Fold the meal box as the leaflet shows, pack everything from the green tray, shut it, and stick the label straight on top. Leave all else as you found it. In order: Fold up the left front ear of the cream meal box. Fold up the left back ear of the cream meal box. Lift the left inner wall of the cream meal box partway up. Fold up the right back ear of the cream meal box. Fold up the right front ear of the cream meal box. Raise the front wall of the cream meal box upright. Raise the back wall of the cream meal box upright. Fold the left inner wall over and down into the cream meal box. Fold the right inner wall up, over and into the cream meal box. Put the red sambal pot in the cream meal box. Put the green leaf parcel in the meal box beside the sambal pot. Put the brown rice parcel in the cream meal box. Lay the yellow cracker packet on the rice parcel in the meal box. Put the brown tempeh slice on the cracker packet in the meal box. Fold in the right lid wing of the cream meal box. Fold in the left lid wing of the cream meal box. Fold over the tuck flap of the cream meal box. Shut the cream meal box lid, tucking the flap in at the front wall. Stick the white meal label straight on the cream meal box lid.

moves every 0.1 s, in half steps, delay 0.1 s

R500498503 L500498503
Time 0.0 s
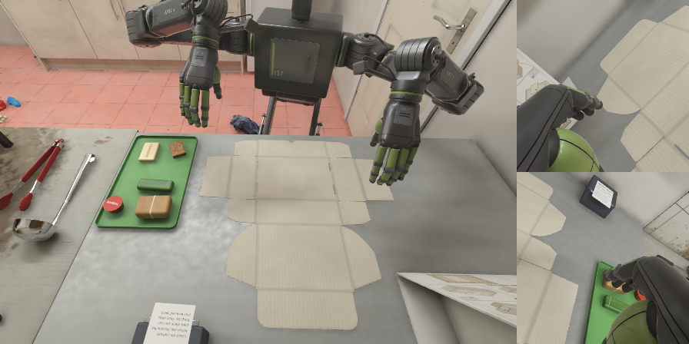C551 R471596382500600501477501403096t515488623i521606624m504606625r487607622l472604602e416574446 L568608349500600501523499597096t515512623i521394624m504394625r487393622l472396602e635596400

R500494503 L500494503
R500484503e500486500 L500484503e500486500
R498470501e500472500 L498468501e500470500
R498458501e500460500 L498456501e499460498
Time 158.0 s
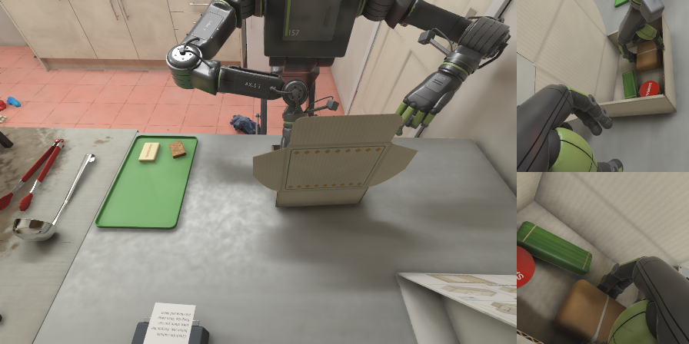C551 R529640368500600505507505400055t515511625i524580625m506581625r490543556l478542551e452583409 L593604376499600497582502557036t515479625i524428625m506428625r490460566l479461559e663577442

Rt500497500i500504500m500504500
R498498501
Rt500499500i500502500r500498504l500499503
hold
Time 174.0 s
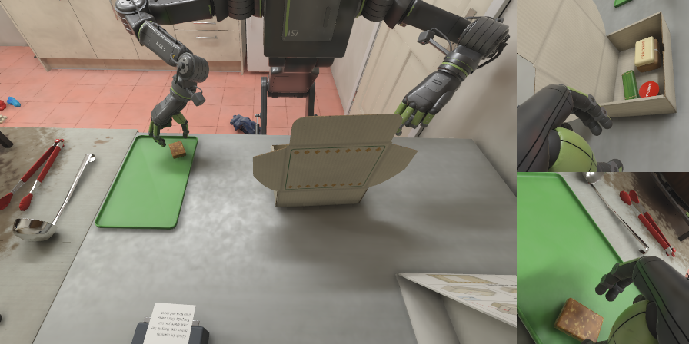C551 R435631392500600500410500457054t515512625i524581625m507581625r490540566l479539560e407569459 L593604376499600497582502557036t515479625i524428625m506428625r490460566l479461559e662577442

hold
hold
hold
R501500502
R500504503
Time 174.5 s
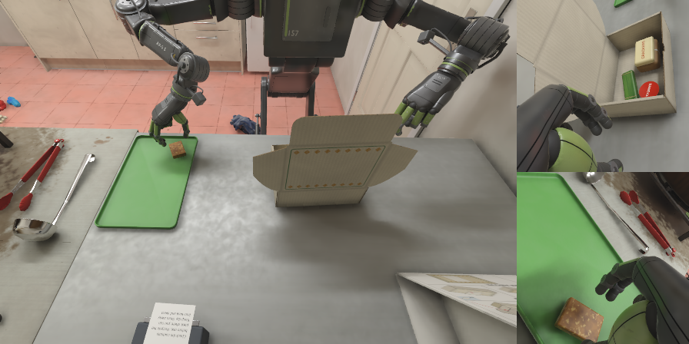C551 R436631392500600500410500457054t515512625i524581625m507581625r490540566l479539560e408569459 L593604376499600497582502557036t515479625i524428625m506428625r490460566l479461559e662577442

R498508501
R498510501
R500510503e500496497
R500510503
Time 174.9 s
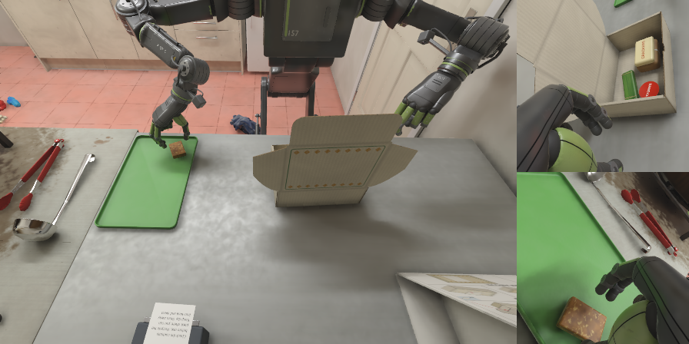C551 R436634392500600500410500457054t515512625i524581625m507581625r490540566l479539560e408569459 L593604376499600497582502557036t515479625i524428625m506428625r490460566l479461559e662577442

R498508501
R500510503500502500500
R500508503
R500508503
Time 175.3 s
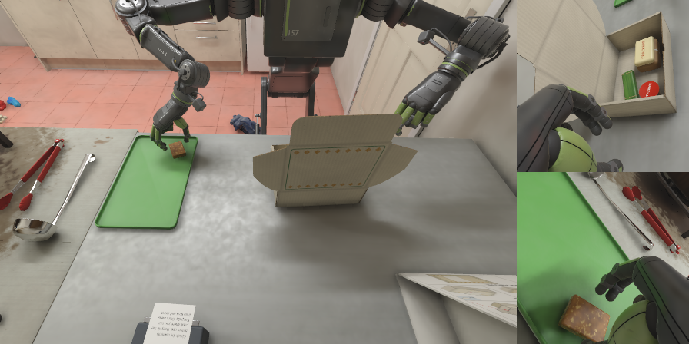C551 R435636392500600500409500458054t515512625i524581625m507581625r490540566l479539560e408569458 L593604376499600497582502557036t515479625i524428625m506428625r490460566l479461559e662577442

R498510501
R498510501
R500510503
R502508503
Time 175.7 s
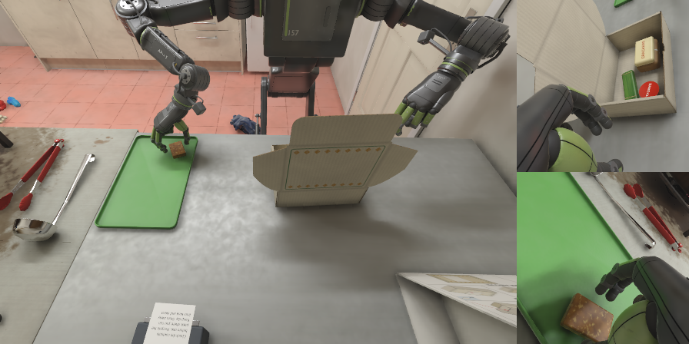C551 R435638392500600500409500458054t515512625i524581625m507581625r490540566l479539560e408570458 L593604376499600497582502557036t515479625i524428625m506428625r490460566l479461559e662577442

R501508502
R501508502
R500510503
R500508503
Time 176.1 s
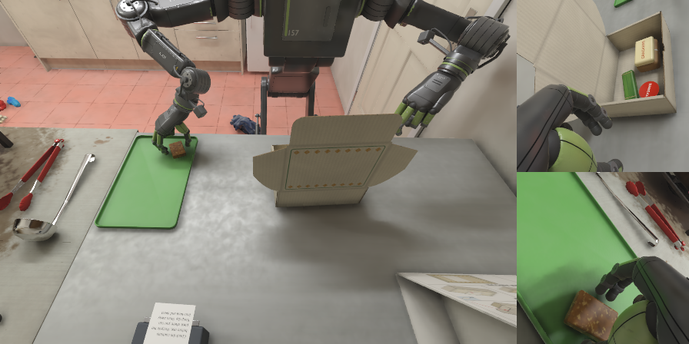C551 R435641392500600500409500458054t515512625i524581625m507581625r490540566l479539560e408571458 L593604376499600497582502557036t515479625i524428625m506428625r490460566l479461559e662577442

R500504503
hold
hold
Rt500505500i500495500m500496501
hold
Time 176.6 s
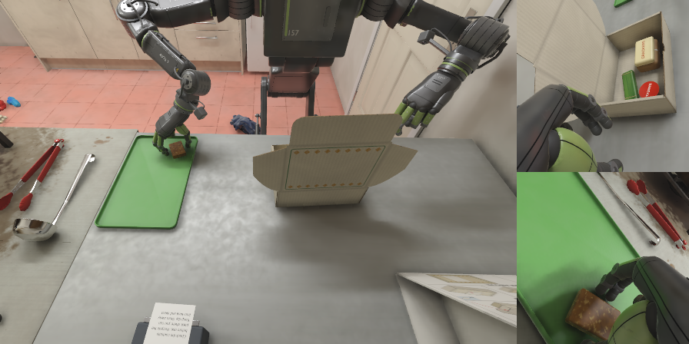C551 R435642392500600500409500458052t515513625i524580625m507581625r490540566l479539560e408571457 L593604376499600497582502557036t515479625i524428625m506428625r490460566l479461559e662577442

Ri500495500m500495500
Rt500504500i500495500m500494500
Rt500504500i500495500m500494500
Rt500504500i500495500m500495500
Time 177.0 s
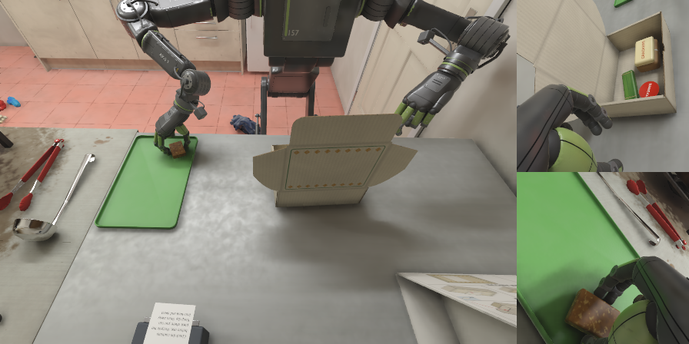C551 R435642392500600500409500458042t515518625i524574625m507575625r490540566l479539560e408571458 L593604376499600497582502557036t515479625i524428625m506428625r490460566l479461559e662577442

Rt500500499i500498500m500494500
Rt500504499m500498499
Rt500509498i499497499m500497498r500500497l500500498
Rt500511499i499496499l501500497
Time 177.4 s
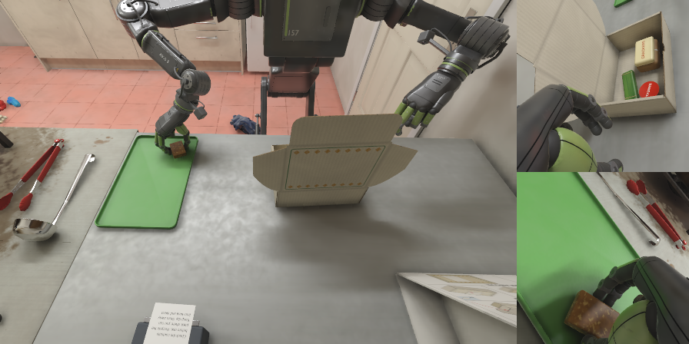C551 R435642392500600500409500458038t515519624i524572625m507572625r490540566l479539559e408571457 L593604376499600497582502557036t515479625i524428625m506428625r490460566l479461559e662577442

Rm500496499r500500497
Ri500496499r500500497l501501497
Rr500500497
R500498500t501507499i500496499r500500497l500500498
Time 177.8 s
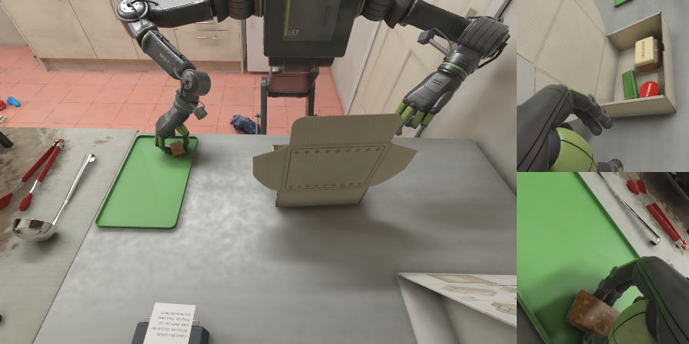C551 R435642392500600500409500458035t515521624i524571625m507571625r490540561l479540555e408571457 L593604376499600497582502557036t515479625i524428625m506428625r490460566l479461559e662577442

Rt501508499i499495500m499495499r500500497l500500498
R501494502
R504466502500498500500r500501497l500501498
R509432498500496500500
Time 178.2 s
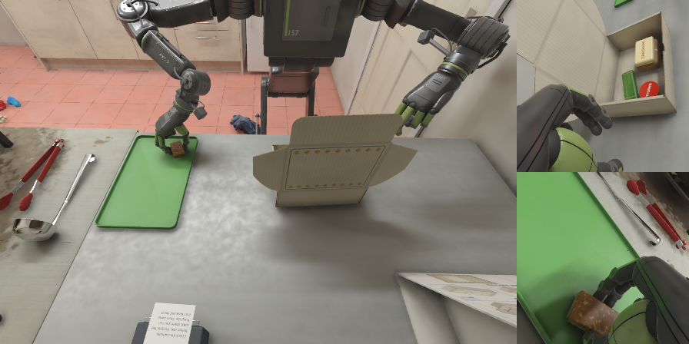C551 R435641392500600500409500458033t515522624i523570626m506570625r490540559l479540553e408571457 L593604376499600497582502557036t515479625i524428625m506428625r490460566l479461559e662577442

R534412489500482500500
R564412479502468499500i500496499r499501499l500501499
R587418469502456499500
R602428462502448499500t500509499i500495499m500496500r500501499l500501499e519488443
